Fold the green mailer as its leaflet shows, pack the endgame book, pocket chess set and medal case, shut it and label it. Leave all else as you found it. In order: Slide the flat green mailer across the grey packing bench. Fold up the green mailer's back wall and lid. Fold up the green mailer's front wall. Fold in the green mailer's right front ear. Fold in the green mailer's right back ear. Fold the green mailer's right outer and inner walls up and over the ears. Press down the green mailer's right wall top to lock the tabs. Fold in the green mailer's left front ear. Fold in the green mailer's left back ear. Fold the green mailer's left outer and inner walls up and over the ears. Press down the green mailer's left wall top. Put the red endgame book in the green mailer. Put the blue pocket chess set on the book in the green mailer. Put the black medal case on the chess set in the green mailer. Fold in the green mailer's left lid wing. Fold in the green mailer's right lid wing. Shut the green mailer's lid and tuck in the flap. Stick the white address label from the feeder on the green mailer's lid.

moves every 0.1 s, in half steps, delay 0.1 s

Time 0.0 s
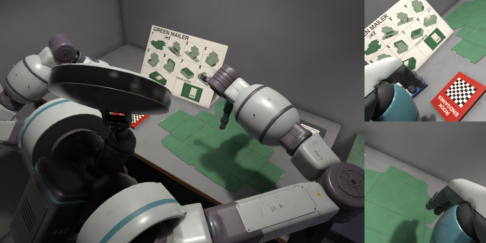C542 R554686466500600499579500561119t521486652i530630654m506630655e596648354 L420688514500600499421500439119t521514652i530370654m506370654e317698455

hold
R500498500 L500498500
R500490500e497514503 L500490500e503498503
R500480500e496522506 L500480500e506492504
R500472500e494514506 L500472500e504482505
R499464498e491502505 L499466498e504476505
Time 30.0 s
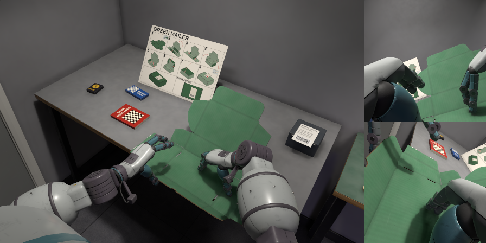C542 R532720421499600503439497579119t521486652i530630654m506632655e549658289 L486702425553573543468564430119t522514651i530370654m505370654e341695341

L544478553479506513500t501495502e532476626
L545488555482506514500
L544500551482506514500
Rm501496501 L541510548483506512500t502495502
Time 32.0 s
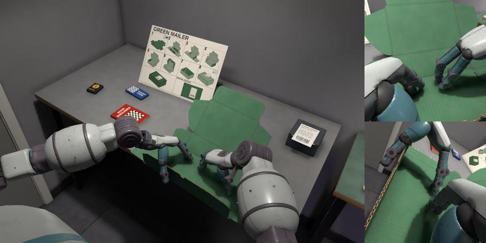C542 R532720421499600503438497578119t521486651i530630654m506631654e549658289 L499717431535588469439496421119t523513651i530370654m506370654e354679391

Rm501493501
hold
Rt503505501 Lt500498500m499499501
Rm501493502 Lt500498500
Rt503506502m501492502
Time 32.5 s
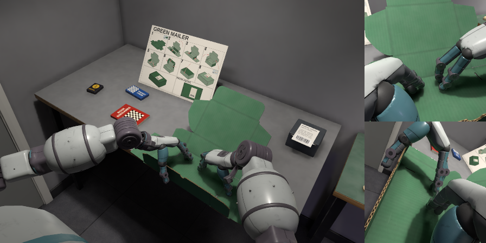C542 R532720421499600503438497578119t521485651i530630654m506631654e549658289 L499717431536588470439498421119t523510651i530370654m507370654e354679390

Rt503507502
Rt503508502
Rt503508502 Lm498498501
Rt503507502
R503516495t502512504i500499501m501493501
R523498480496508501500t500513503i500495501m500493500 L503514501
R546476460496518501500t500515502i500492501m500490500 L503516501
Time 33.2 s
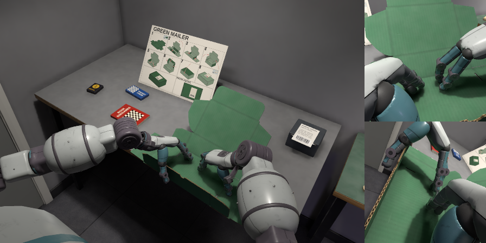C542 R532720420499600503438497578119t521487652i530629654m506631654e549658289 L499717431536588470439498421119t523510651i530370654m506371655e354679390

R560458445501530508500t501511500i500491501m500491500 L502516499m497497500
R561452436506540517500t500507499i500490500m500490500
R556468432509548527500t500507499i500490500m500489500e518492385 Lm497496499
R547480432510552532500t500503500i500490500m500489500 Lm498495499
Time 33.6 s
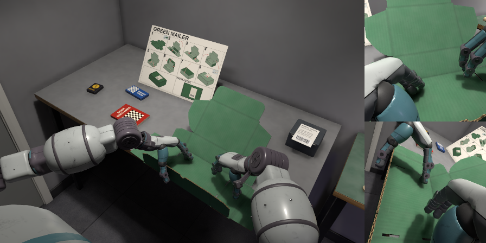C542 R542712410495600504455494589095t522504654i530618655m506619655e554656274 L500717431536588470439499421118t523510651i530370654m506371655e353679390

R541488432514554536500t500505500i500496500m500495500
R537492431514556536500i500496500m500495500
R528494432515558533500i500497500m500496500 Lm497497500
R518496433517558528500i500496500
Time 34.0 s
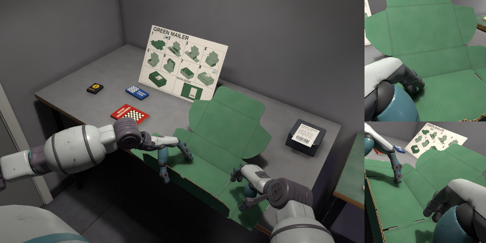C542 R550708396476595519496479598080t521509653i530610655m506609655e554656248 L500717431536588470439498421119t523510651i530370654m506369654e353679390

R503504438518554522500t500504500i500498500m500499500 Lt499499500
R492508444516550518500t501515499i500492500m500496499e445522402 L500516500
R478508457515548514500t500499500i500501500m500499500e418552421
R468508473514546510500t500496500i500501500e382586448 Lm498498501
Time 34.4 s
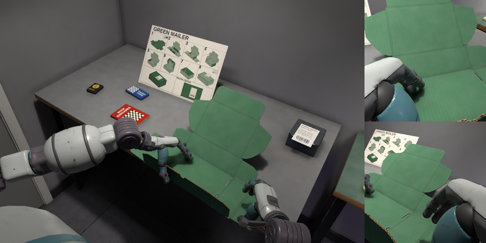C542 R552707384472587541538471588071t522514653i530605655m506606654e545658226 L500717431536588470439498421119t522509651i530370654m506369654e353679390

R462512485511546509500m500502500e357604473
R453514511508542504500m500501500e361602507
R440518541503536501500e379592543
R461512561498526501500e429566567
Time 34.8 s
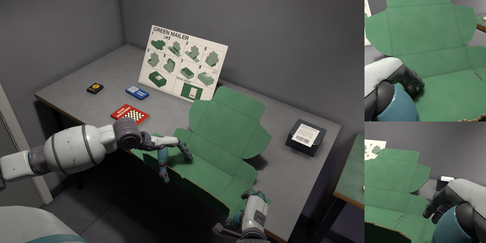C542 R544708381482581556565467569075t521511653i530606655m506606654e520676219 L499717431536588470439499421119t522509651i530370654m506369655e353679390

R503500568e486532574
R532502565498510501500e502520573 Lm497499500
R539504561498516501500e480528576
R520504563498520501500
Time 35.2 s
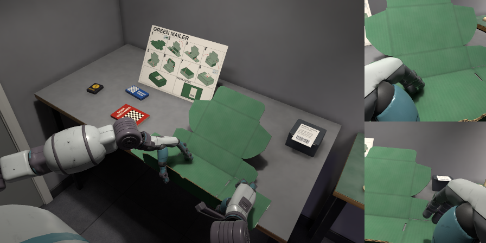C542 R543708394489581557574468560075t521510653i530606655m506606654e512686234 L500717431536588470439499421119t522509651i530370654m506368654e353679390

R499502568500522500500 Lm497502501
R474502561501524497500 Lm497504501
R454500546501524497500 Lm497505502
R489506510495512504500t503501500e445520532 Lm497506502
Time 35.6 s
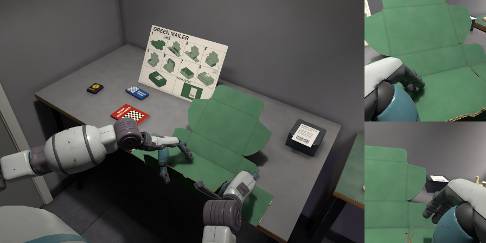C542 R544708407497582558582468548076t519510653i530606655m506606654e500694251 L500718431536588470439499421119t522509651i530370654m506365654e354679390

R551518469487494513500e555482482 Lm498506502
R602526459483478518500 Lm497507502
R620526476482470523500 Lm497509502
R618516514485464524500t499500500e662414519 Lm497509502
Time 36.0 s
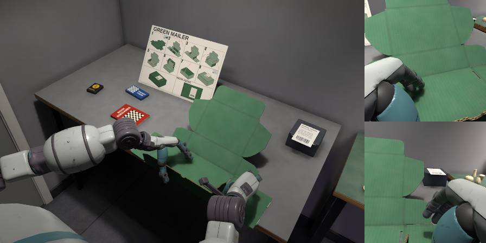C542 R550712404491585551582478552075t522511653i530606655m506606654e507692252 L499718431536588470438499421119t522509651i530370654m506365654e353679390

R607512552490462522500e609438576 Lm498510502
R564504574494458519500e567458604
R508502577492452515500e551460605 Lm499510502
R472494545494454506500 Lm498510502
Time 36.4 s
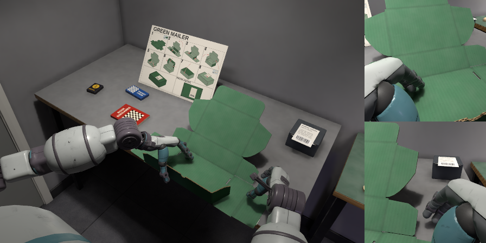C542 R569715411465586537567495574075t521511653i530606655m506606654e532678264 L500717432537588471439499421119t522509651i530370654m505367654e353679390

R453492496497462499500 Lm498511502
R448490462501466491500i500499500
R451480453503466489500 Lm498510501
R454476467504476486500 Lm498511501
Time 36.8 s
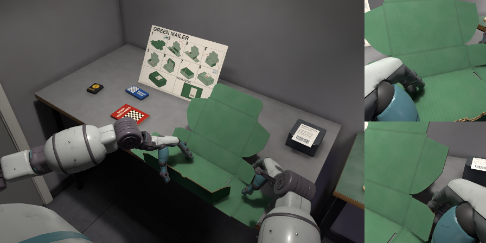C542 R561713413456587523542497591075t521511653i529607655m506606654e537673269 L500717432536588471439499421119t522510651i530370654m506368654e354679390

R451478484503494484500
R444482503502512487500 Lm498509502
R444486516503526489500i501498499
R445492524503532489500
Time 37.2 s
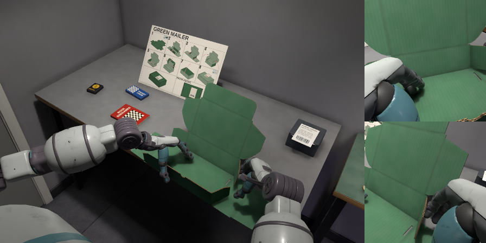C542 R551709408465591522536491593075t521511653i529606655m506606654e536675261 L500717432536588471439499421119t522509651i530370654m506371654e354679390

R448496527501532489500
R450502529501528491500i501500500
R454510526499524492500t501499500
R453514524499522492500t501499500 Lm498508502
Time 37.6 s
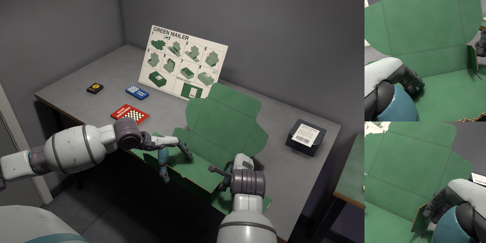C542 R541707413478593530555486582074t521511653i530604654m506606654e523684264 L500717432536588471439499421119t522509651i530370654m506370654e353679390

R453514524499520492500i500501501
R464512518498516494500
R482508510499508498500 Lm498507501
hold
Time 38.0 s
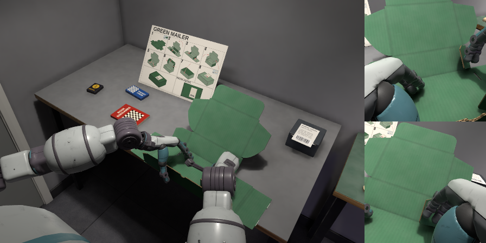C542 R532709418487594532565484574075t521510653i530606655m506606654e510691269 L500717432537588471439499421119t522509651i530370654m506370655e353679390

Lt500499501m497507501
Rt501499500
hold
hold
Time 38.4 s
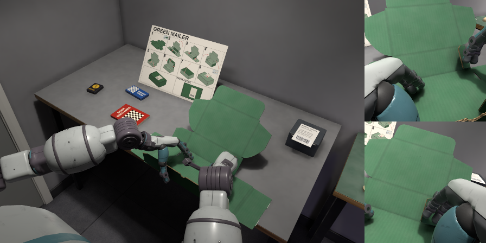C542 R532710418487594533566483573075t522510653i530605655m506606654e509691269 L500717432536588471439499421119t522510651i530370654m506370654e353679390

hold
R503504501t500499500
hold
Ri499501499
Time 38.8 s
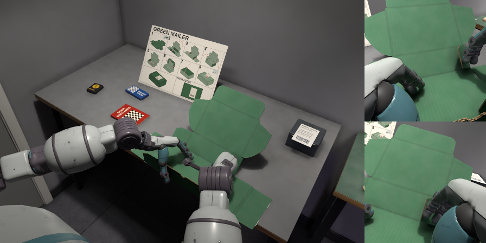C542 R532710418487594533566484573075t522510653i530605655m506606654e509691269 L500717432536588471439499421119t522510652i530370654m506370654e353679390

hold
hold
hold
Rt499499500 Lm497506502
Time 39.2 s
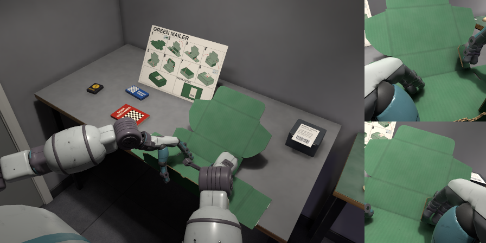C542 R532710418487594533566484573075t522510653i529606654m506606654e509691269 L500717432536588471439499421119t522510652i530370654m506370654e353679390

Lt501499500
Ri500500501
R513502489t500496500i500503501m500503500 Lm497506501
R540506466501500497500t500492500i500507501m500506500
R562508446503502497500t500490500i501509500m500507500
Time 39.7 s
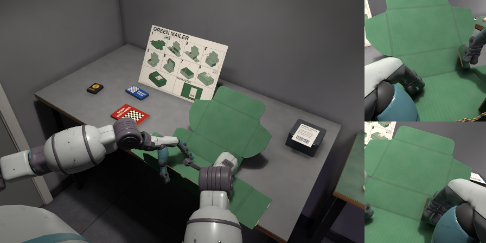C542 R533710417487594533566484573077t521509653i529607655m506606654e509691268 L500717432537588471439499421119t523509651i530370654m506370655e353679390

R570508437t500491500
R558502431506502492500t500497500i500502500
R534492422513504475500t500501500i500499500
R504486415518508458500t500503500e439514389 Lt499499500m497505501
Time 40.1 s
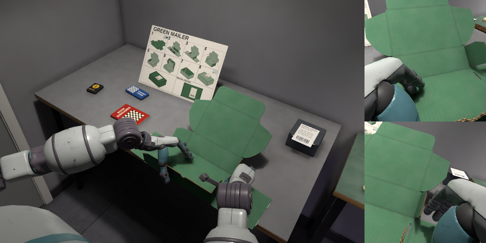C542 R546711404491593535566479572094t521499653i530615655m506613654e514688255 L500717432537588471439499421119t523510651i530370654m506370654e353679390

R479478414522510451500
R467488424521508449500
R467514437519508450500t500501500
R474548458514506458500
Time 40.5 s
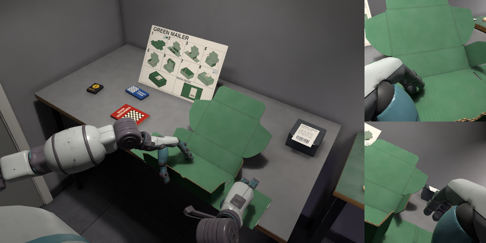C542 R545706387522585548558449563091t521502653i530614655m506613654e496692233 L500717431537588471438499421119t522509651i530370654m506370654e353679390

R485576486506504473500
R502576514501502485500
R520554536
R534526546e517510551
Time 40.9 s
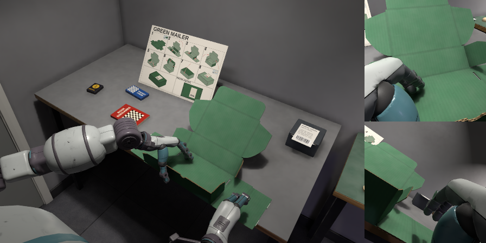C542 R543718383541575552547433558090t521502653i530614655m506613654e468697232 L500717431536588470438499421119t522510651i530370654m506370654e353679390

R539510550e541506548
R532502540e536504539 Lm497505502
R518500522e519502519
Re506500504
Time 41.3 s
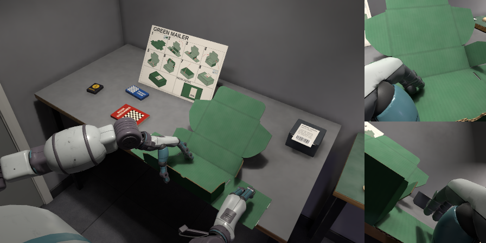C542 R551721392542574552547433558090t521503653i530614655m506613654e473699242 L500717432536588471438499421119t522510651i530370654m506370654e353679390

hold
hold
Lt500499500
hold
hold
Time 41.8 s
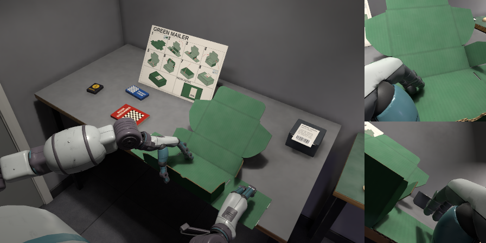C542 R551721393542574552547433558090t521503653i530614655m506613654e474699243 L500717432537588471439499421119t522509651i530370654m506370655e353679390

Lm498504501
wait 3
R504478501
R508452499501502502500
R511440501503502503500 Lm497504501
R509442501506500506500e542492488 Lt500499501
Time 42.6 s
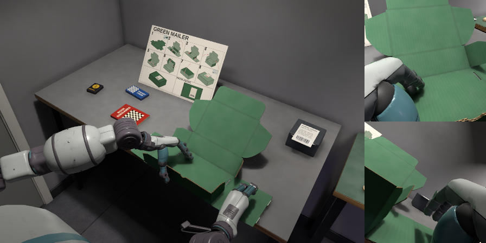C542 R552716392542574552547433557091t521502653i530614655m506613654e477698242 L500717432537588471439499421119t522509651i530370654m506370655e353679390

R506440506507500510500
R503442510511500515500t501502500 Lm497505501
R499442517514502518500t501503500 Lt500499500
R494448521514502518500
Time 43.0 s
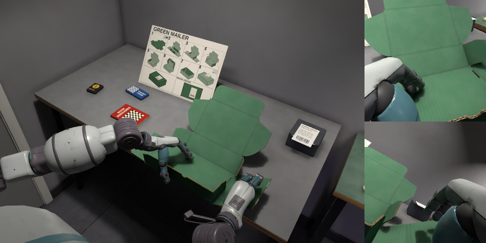C542 R553703393537574557552433553092t521501653i530614655m506613654e485697240 L500717431536588471439499421119t523509652i530370654m506369654e354680390

R486452528517504520500t501504501 Lm497506501
R483460533516506524500 Lt499499500
R484482537511502528500t502504501 Lm497507501
R491502539504498532500e529496533
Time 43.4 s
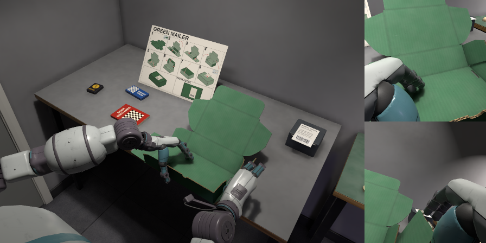C542 R550693399527571564564436544091t521502653i530614655m506613654e483698246 L500718431536588471439499421119t523509651i530370654m506368654e354680390

R509520535498498540500e559488527
R526526529493498544500e576484528 Lm497508502
R533530525491496545500e580480527 Lt498499500
R533530525490496547500t502500500e577478530
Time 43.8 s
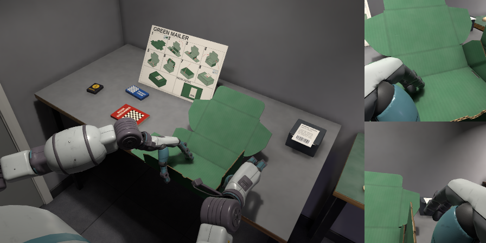C542 R550695406506576565578456544088t521505654i530614655m506613654e493696253 L500717431536588471439499421119t523509651i530370654m506369654e354679390

R534530527492496547500e571474532 Lm497508502
R533530529494496546500t502499500
R534530535500492544500
R535530543505488542500t502498500 Lm497508501
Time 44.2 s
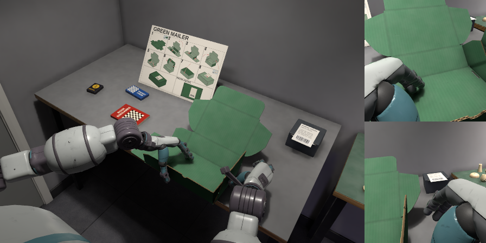C542 R556702411477576560586487549089t521505654i530614655m506613654e508691259 L500717431536588471439499421119t522509651i530370654m506369654e354679390

R538528547508486544500t502498499
R536528547510486543500 Lm497509501
R531526545508482539500 Lm497509502
R521524539507478534500
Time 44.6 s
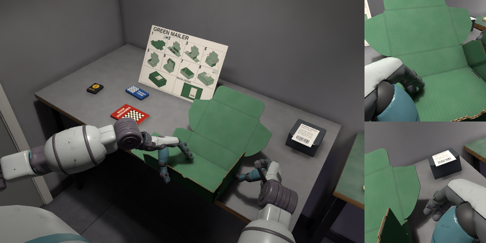C542 R562707420449562560581511558091t521502653i530614655m506613654e522684268 L500717431536588471439499421119t522509651i530370654m506369654e354679390

R510514532505470523500 Lm497509502
R495510525503462516500
R488506523502456512500t501501501
R486506521502456512500
